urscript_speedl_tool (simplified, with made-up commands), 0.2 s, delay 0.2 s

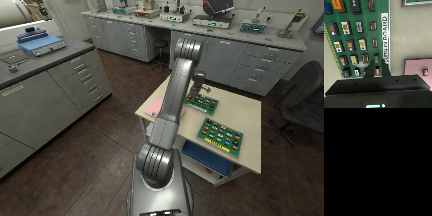R 261 680 694, 0 100 0, -53 0 -85, 18. Base. Camera 737, 0 75 66, 100 0 0

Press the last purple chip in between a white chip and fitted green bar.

speedl(in_tool([-0.102, 0.223, -0.013, 0.00, 0.00, -0.22]), a=5)
rq_move(198)
set_base([0.000, 0.000, 0.00])
